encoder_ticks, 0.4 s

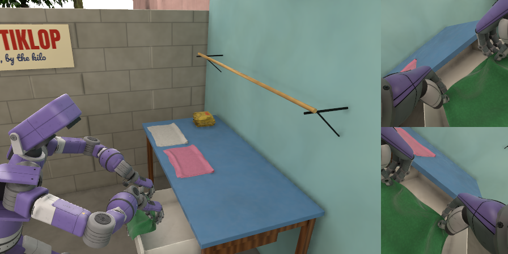R joints 100 37 -94 101 33 -62 74, 573 -86 802, 4 0 -100, 99 10 4, 0, tips 22 44 122, 22 61 126, 4 57 124, -13 54 121. L joints 90 36 -80 101 30 -68 67, 572 87 803, 4 0 -100, -100 8 -4, 0, tips 16 -42 123, 19 -57 125, 4 -56 125, -12 -52 121. Torso joints 390. Base. Camera 360 -1159 1804, 31 85 -42, 94 -33 3
3188,2466,978,3192,2425,1337,2894,0,22,44,122,22,61,126,4,57,124,-13,54,121,3070,2463,1135,3196,2387,1278,2806,0,16,-42,123,19,-57,125,4,-56,125,-12,-52,121,390,0,0,2048

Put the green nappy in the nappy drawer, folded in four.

3168,2451,977,3151,2400,1365,2893,0,20,69,109,20,42,118,4,50,121,-13,55,121,3055,2449,1133,3155,2367,1311,2803,0,19,-69,109,19,-39,118,4,-48,121,-12,-52,121,390,0,0,2048
